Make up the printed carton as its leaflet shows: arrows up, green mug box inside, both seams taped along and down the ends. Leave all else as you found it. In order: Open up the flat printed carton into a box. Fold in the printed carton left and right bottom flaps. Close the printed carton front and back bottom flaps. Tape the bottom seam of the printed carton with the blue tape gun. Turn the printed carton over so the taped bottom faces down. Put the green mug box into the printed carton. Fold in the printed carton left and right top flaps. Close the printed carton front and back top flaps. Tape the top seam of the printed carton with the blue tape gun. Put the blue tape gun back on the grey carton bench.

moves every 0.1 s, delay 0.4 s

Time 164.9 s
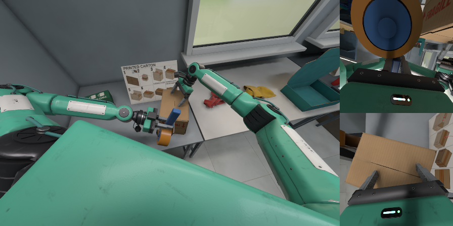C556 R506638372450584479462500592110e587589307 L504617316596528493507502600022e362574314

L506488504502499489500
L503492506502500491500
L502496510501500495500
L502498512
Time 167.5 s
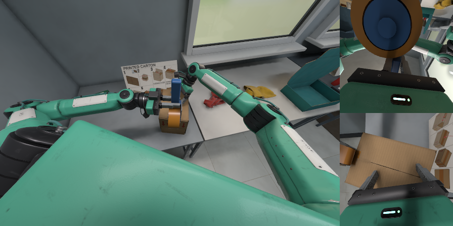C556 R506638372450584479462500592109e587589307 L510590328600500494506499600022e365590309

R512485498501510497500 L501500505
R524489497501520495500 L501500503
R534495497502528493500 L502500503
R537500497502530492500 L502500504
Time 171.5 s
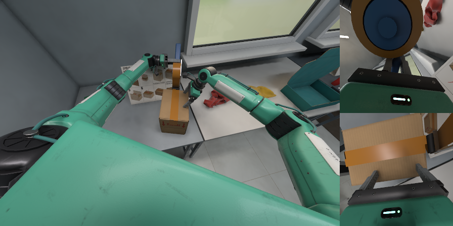C556 R521638372457590502506500600109e605589299 L516610432600500494504579561022e429599347

hold
hold
hold
L500503497
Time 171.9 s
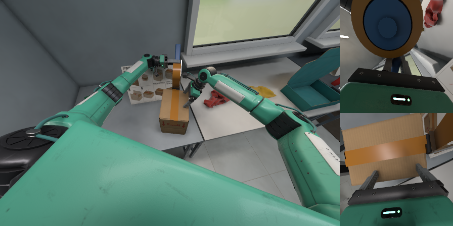C556 R521638372457590502506500600109e605589299 L516609429600500495503579561022e425600346

L500508496
L501514496
L501518497
L501520497
L501518496497501500500
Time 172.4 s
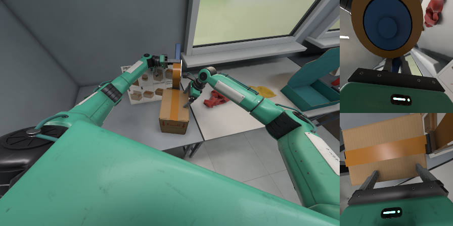C556 R521638372457590502506500600109e605589299 L516608429600500495503578562022e425601345

L501505490502501500500
L500492483507500500500
L499487481509500500500
L499488482508501499500
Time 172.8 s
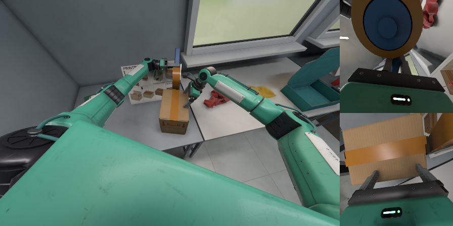C556 R521638372457590502506500600109e605589299 L515616429600500495503578562022e428603345

L500490485506501499500e487500496
L500492488504500500500e490499499
L501494504
L503496519495501501500
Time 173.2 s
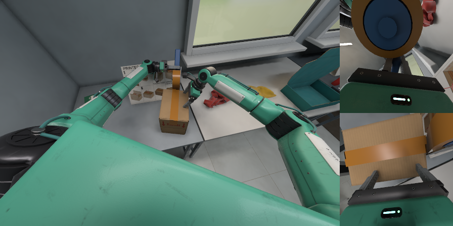C556 R521638372457590502506500600109e605589299 L515616425600500495503571571022e422606341

L503497516
L502498505
hold
hold
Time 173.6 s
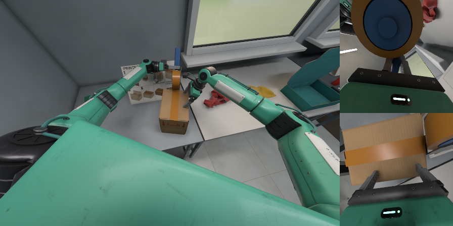C556 R521638372457590502506500600109e606589299 L515613422600500495504562578022e419606341

hold
hold
L502499499
hold
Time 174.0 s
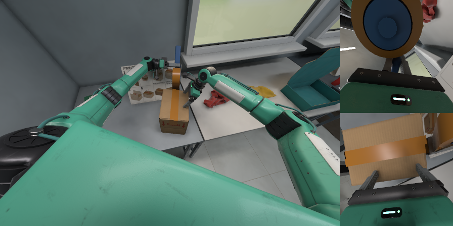C556 R521638372457590502506500600109e605589299 L515612426600501494504564577022e424603344

hold
hold
L495496499503501506500
R500505499 L486495498509504512500
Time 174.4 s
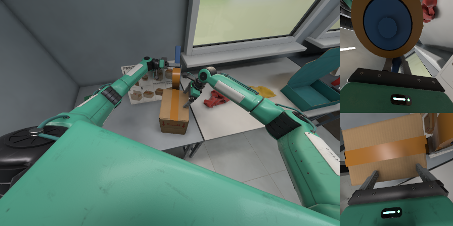C556 R521638372457590502506500600109e605589299 L515612426600501494504564577022e424603344

R500498499 L472495494514508518500
R502491498501500501470 L459498489517510521500
R510486497501500508500 L447502481518512521500
R520488493502500515500 L442505472517513520500
